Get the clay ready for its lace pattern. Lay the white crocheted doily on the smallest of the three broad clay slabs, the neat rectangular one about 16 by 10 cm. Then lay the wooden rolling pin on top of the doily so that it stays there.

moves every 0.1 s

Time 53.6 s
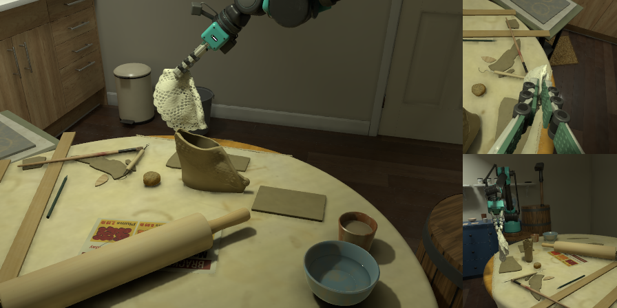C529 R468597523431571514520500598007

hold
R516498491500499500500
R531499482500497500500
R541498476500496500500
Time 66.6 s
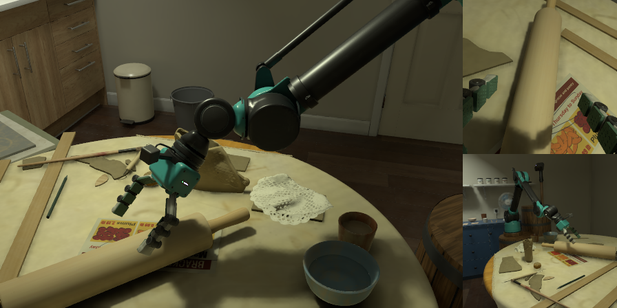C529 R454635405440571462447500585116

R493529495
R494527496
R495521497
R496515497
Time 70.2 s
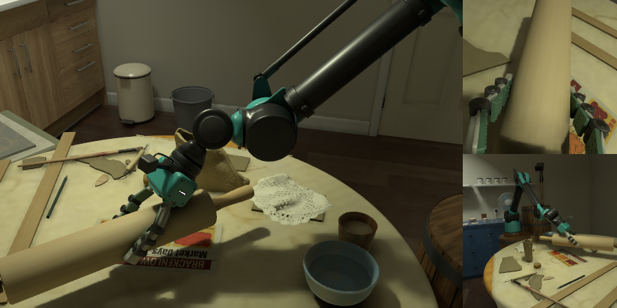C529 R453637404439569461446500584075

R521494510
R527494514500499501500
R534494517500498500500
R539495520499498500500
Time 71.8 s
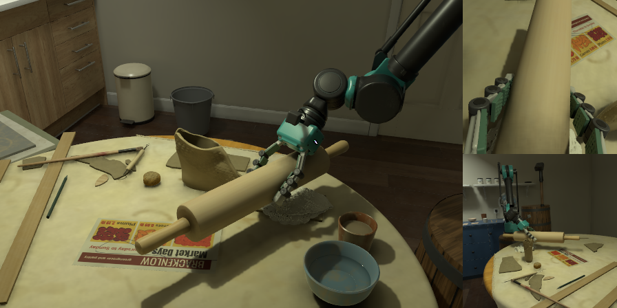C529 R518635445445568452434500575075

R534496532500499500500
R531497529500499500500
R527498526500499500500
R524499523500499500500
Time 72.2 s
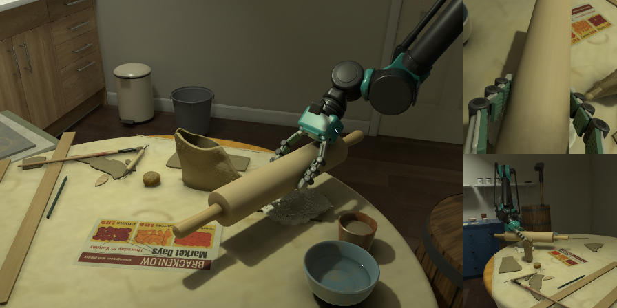C529 R533636459446568451432500573075

R520503518
R515507513499500501500
R508509508
R503508504500499500500
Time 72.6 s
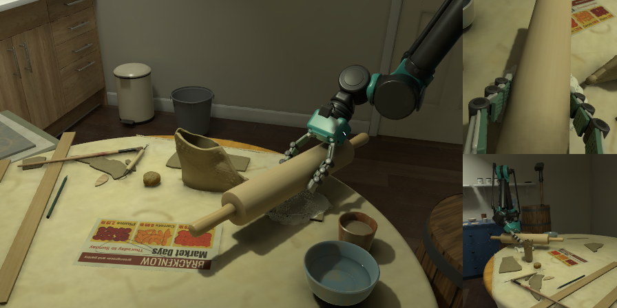C529 R538641464446568450432500573075

R502503501
hold
hold
hold
R501496500
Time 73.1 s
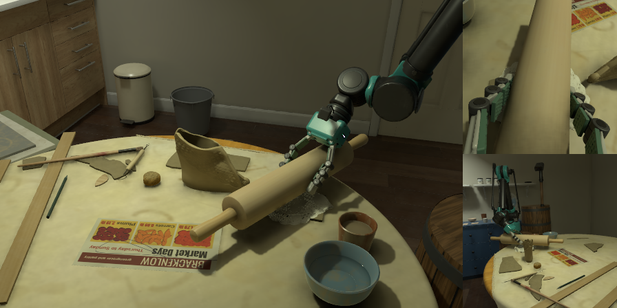C529 R538642464447568450431500573075

R501499500
R502500500
R502500501
R502500501
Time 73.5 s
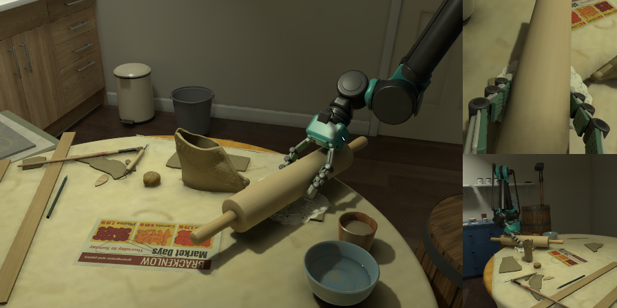C529 R538644464447568450431500573075

R501501500
R501500500
R502500500
R502500500
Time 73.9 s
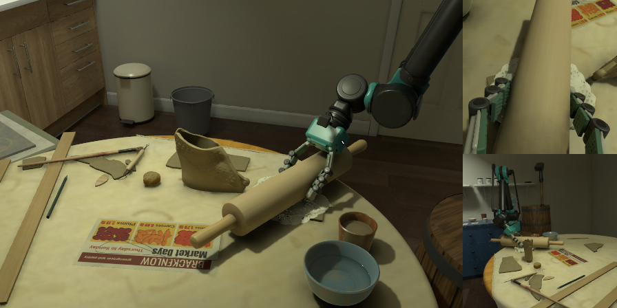C529 R538646463447568450431500573075

R502501501
R502501501
R501495500
R501495500500500500500
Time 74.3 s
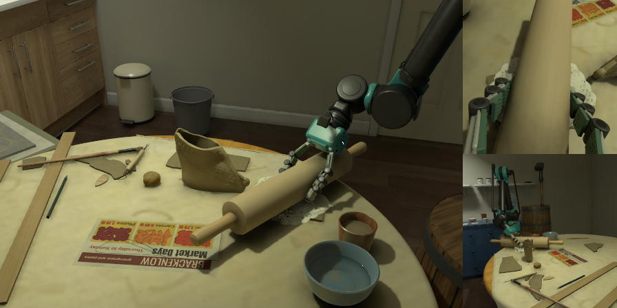C529 R538646464447568450431500573075

hold
hold
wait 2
R501498500
R501499500
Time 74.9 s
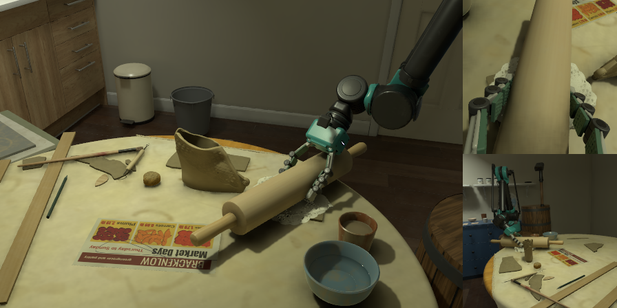C529 R538646464446568450431500573075

R501498500500500500500
R501498500
hold
hold
R501496500
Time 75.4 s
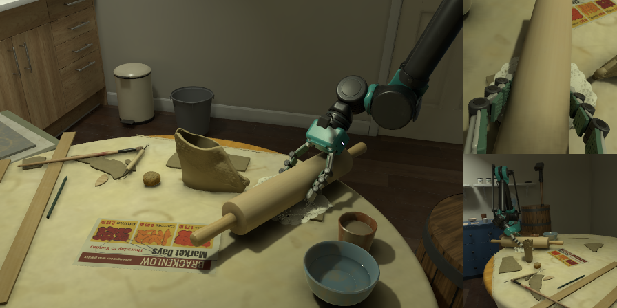C529 R538646464447568449431500573075

hold
hold
R502496500499500501500
hold
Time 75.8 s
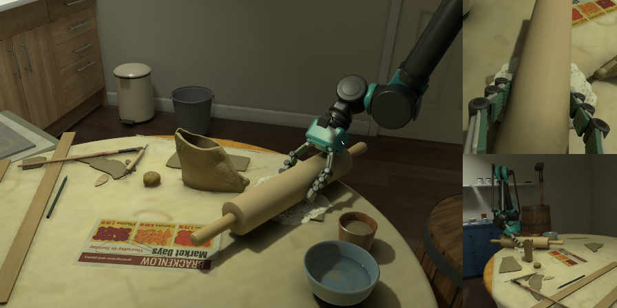C529 R538646464447568449431500573075

R501496500
hold
hold
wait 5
R501499500500500500540
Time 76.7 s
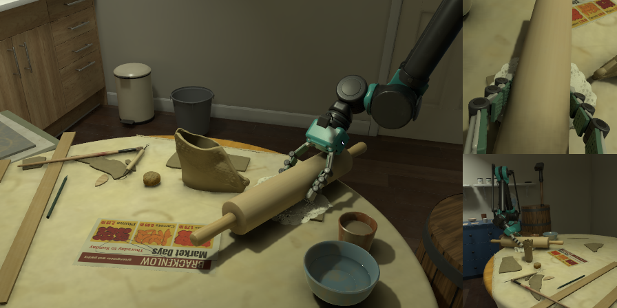C529 R538646464447568449431500573075

R501499500500500500540
R501497500500500500540
R501498500500500500540
R501498500500500501540
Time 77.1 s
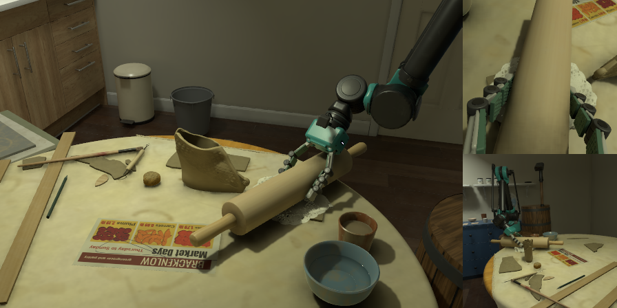C529 R538646464447568450432501573077

R501499500500500501536
hold
hold
hold
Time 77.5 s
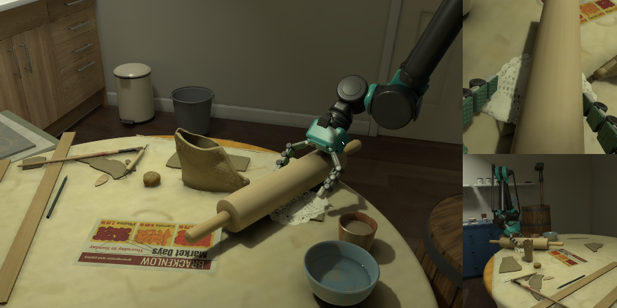C529 R538646464446568449432500573116

hold
R500497499
R500492499501500500500
R501488499
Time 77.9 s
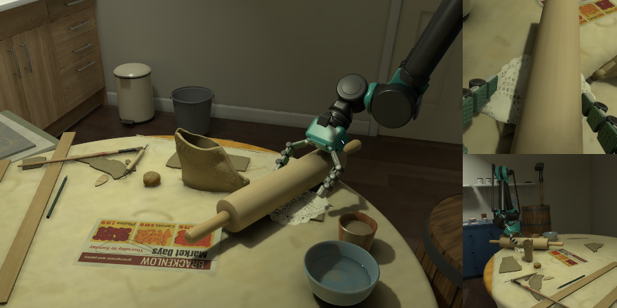C529 R538645464447568450431500573116

R501485500
R501484500
R501484499
R500486499
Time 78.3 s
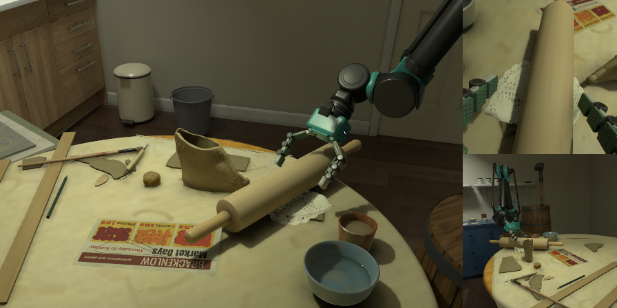C529 R538639464447568450431500573116

R500492500
hold
hold
hold
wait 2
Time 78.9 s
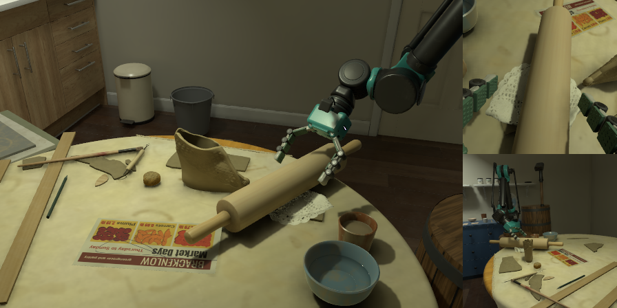C529 R538637464447568450431500573116

hold
R500500499
hold
hold
R501498500
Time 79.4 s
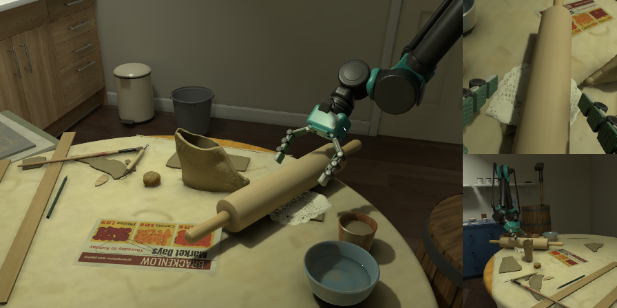C529 R538637463446568450431500573116

R502493501
R505481504
R509470507
R512463510
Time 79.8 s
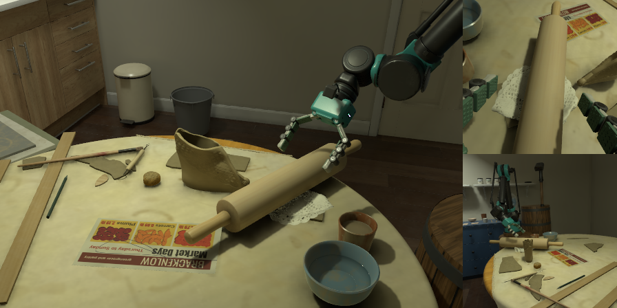C529 R540628466447568450431500573116

R513463512
R513467512
R512473510
R509479508
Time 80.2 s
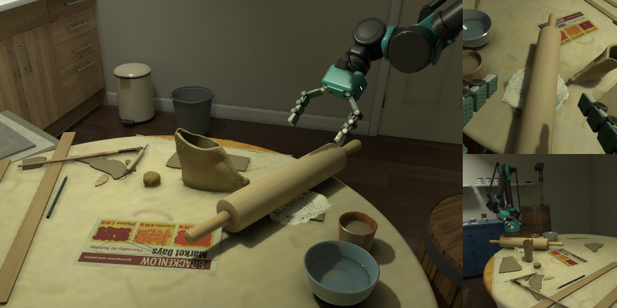C529 R546614471447568450431500573116

R506486505
R503493502
hold
hold
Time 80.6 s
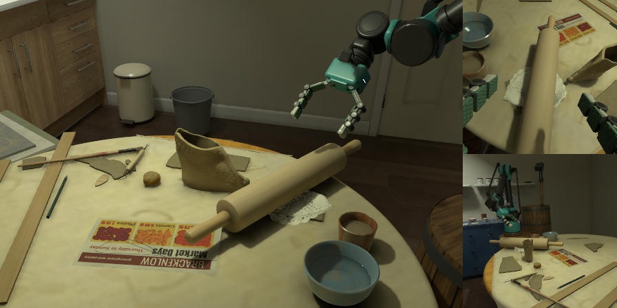C529 R547612472447568450431500573116

hold
hold
hold
hold
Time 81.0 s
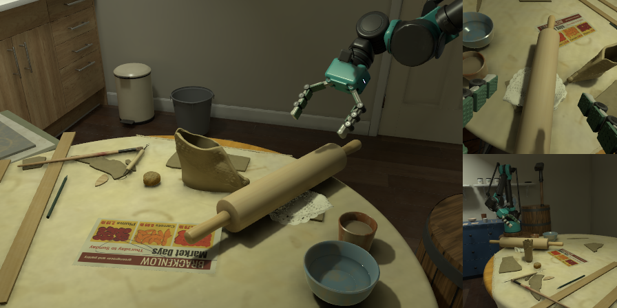C529 R547612472446568450432500573116

hold
hold
hold
hold
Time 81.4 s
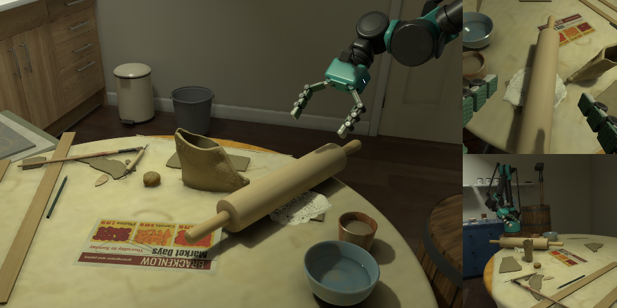C529 R547612472446568450432500573116

done
